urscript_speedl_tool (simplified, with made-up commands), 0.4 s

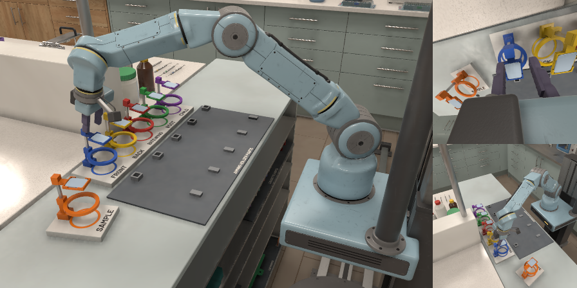R -336 485 903, -24 96 10, 40 0 92, 37. Camera 1529, -1 51 86, 100 2 0

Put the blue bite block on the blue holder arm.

speedl(in_tool([-0.116, 0.115, -0.118, 0.00, -0.21, 0.00]), a=5)
rq_move(0)
